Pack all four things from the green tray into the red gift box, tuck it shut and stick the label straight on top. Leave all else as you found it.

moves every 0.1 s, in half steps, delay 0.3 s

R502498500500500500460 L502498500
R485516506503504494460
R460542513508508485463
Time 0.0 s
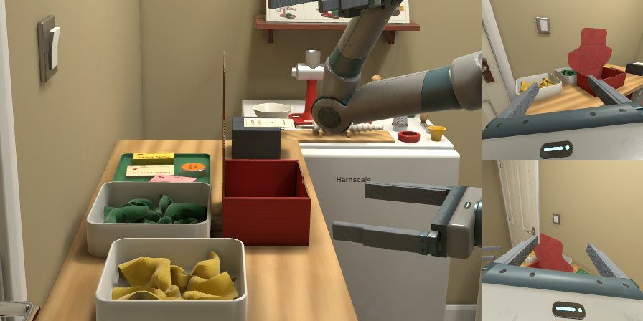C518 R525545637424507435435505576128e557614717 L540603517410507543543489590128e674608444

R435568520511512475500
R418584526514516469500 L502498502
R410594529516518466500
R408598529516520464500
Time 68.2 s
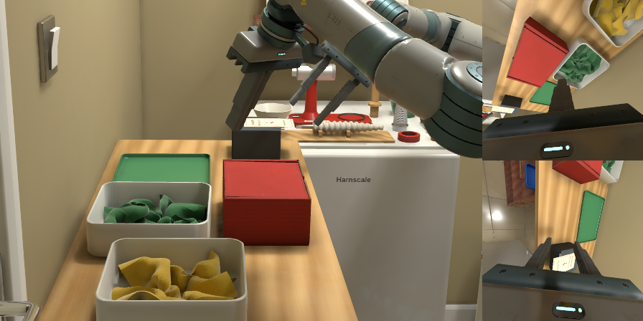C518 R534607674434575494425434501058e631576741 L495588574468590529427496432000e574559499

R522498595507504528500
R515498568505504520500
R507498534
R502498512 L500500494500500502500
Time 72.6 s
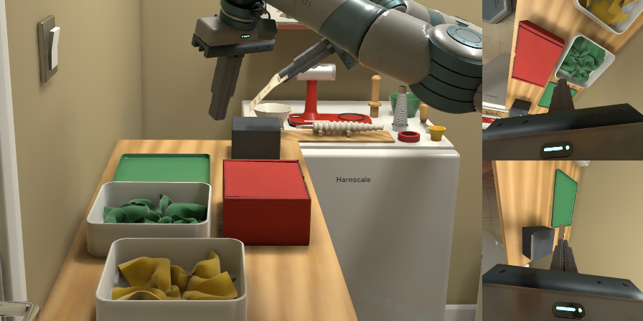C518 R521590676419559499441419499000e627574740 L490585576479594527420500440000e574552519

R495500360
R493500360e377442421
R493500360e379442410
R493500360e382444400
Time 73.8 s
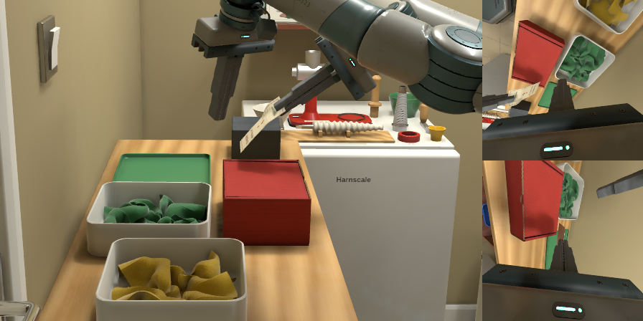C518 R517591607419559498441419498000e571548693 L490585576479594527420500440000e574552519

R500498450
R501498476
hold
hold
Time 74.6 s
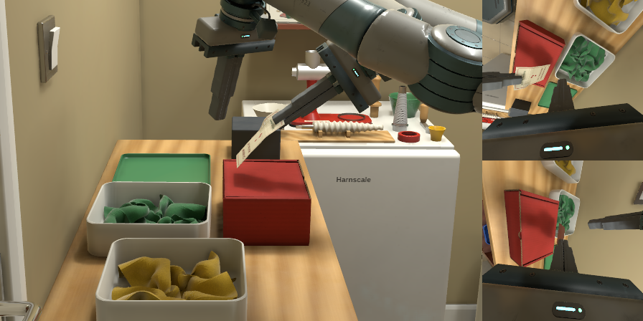C518 R516592590419559498441419498000e564545676 L490585576479594527420500440000e574552519

R508548498 L525540527
R512566498 L536562543
R514570497 L540574551
R518562497502502502500 L544580556500498500500e490554488
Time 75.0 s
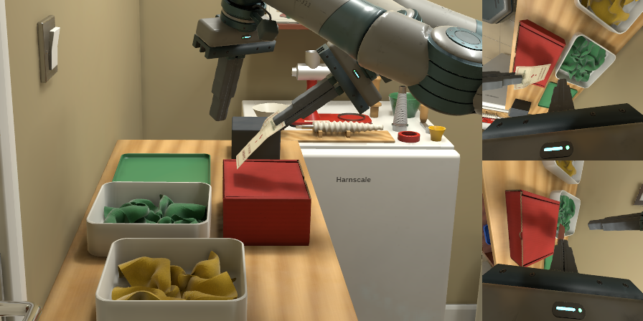C518 R516596590419559497441419498000e563547676 L492589579479594527420500440000e573554517

R520556497 L546580554e490552494
R520548499 L538576543e492548496
R518540499500500500500 L527570529e496546494
R512526500 L517562515
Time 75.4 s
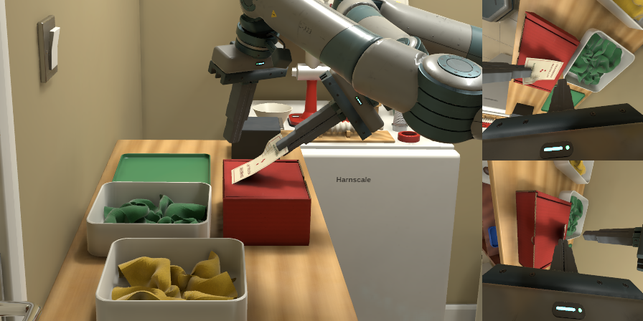C518 R518606590419558498442419497000e560553673 L498601588479594527420499439000e572563514

R508512498 L510552508
L506542502
R504498498 L504534500
hold
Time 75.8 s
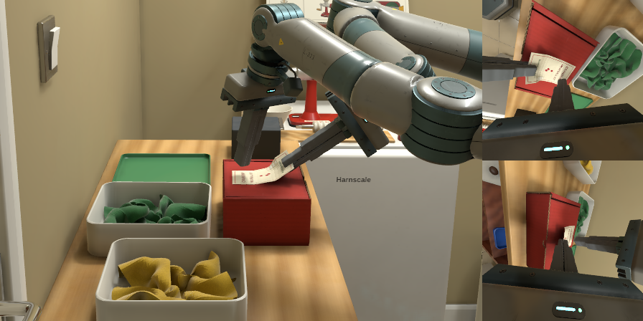C518 R520612590419558498442419498000e559557673 L501612592479594527421499439000e571570512

L502512498
hold
hold
R504498498500500498514
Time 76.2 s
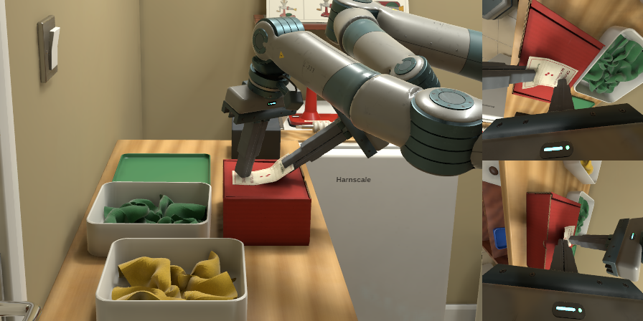C518 R520612590419558498442419498000e559557673 L501616592479594527420499439000e571572512

hold
hold
hold
R510494500
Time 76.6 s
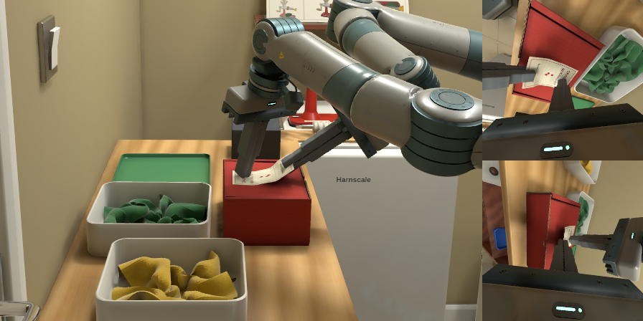C518 R521612590419559498441419498014e559557673 L501616592479594527420499439000e571573512

R526486499e502484494
R540478505
R544472510
R537464533
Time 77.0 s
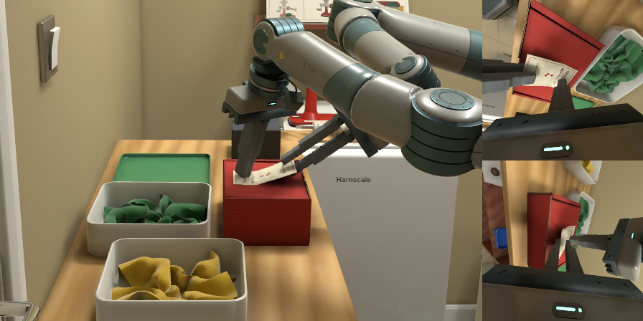C518 R522611590419559498441419498014e559556673 L501616592479594527420499439000e571572512

R522456563
R507446594502500500540 L506500498
R498446614500500500540e577486631 L512484500
R493446624500500500525 L530478499
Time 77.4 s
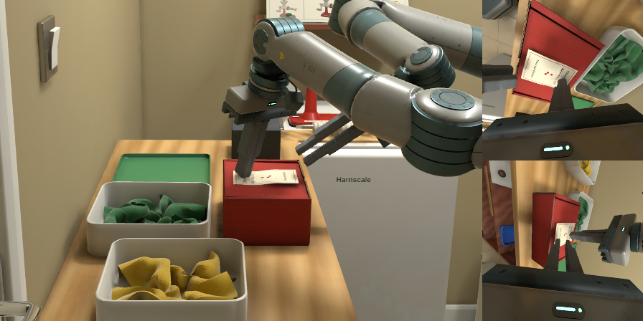C518 R528605595419559498441419498014e562552677 L501616592479594527420500439000e571573512

R491448626 L552480500
R489450627 L558496498
R485452627 L544518496
R483456629e612534612 L522526497
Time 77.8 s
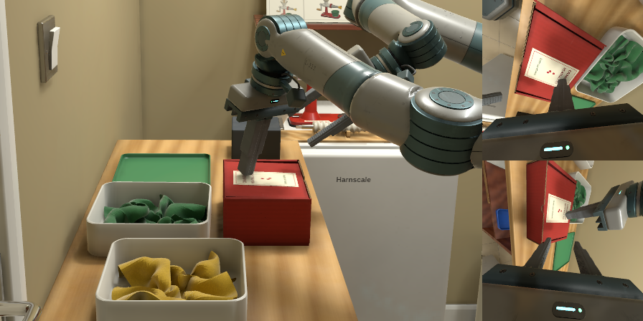C518 R526596618419559497441419498059e576551701 L506613592479594527421499439000e571572509

R483456629e612536598 L508520498
R484460615e599534580
R489468592e576530555 L504508500
R492478560 L506498500
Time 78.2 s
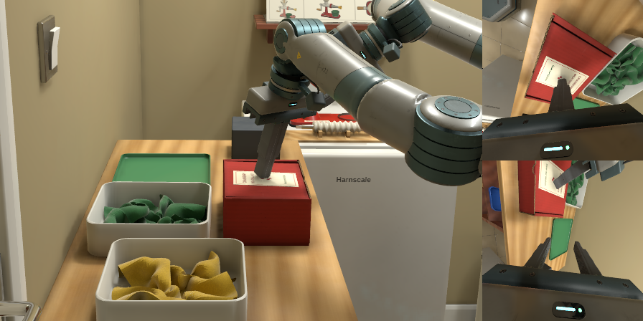C518 R523588639419559498441419498059e595556721 L510616592478594527421499439000e571574506

R497488532 L512482500
L528470501
L550462500e503476484
L558478500e503488480
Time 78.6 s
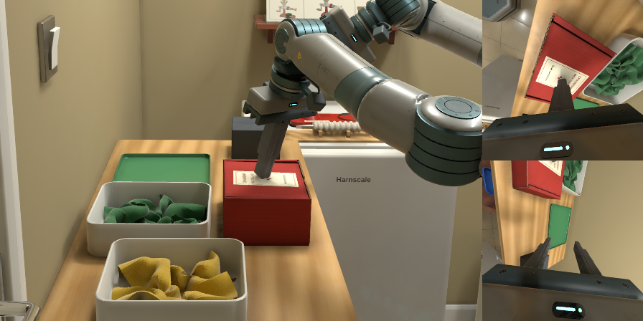C518 R521585650419559498441419498059e605560729 L511615592479594527420499439000e571574506

L548502498
L530524499
L514536499
L506532500
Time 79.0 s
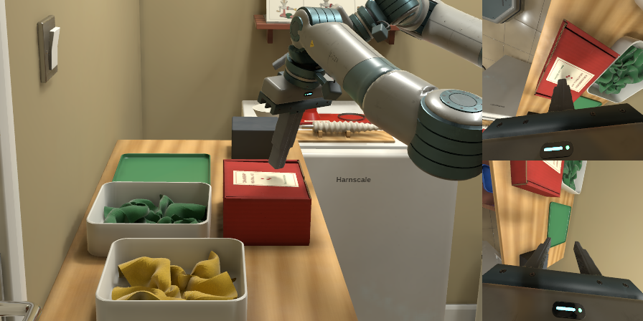C518 R522585650419559498441419498059e606560729 L518612592478594527421499439000e572571502

hold
hold
R502498498
L504508498500500498500
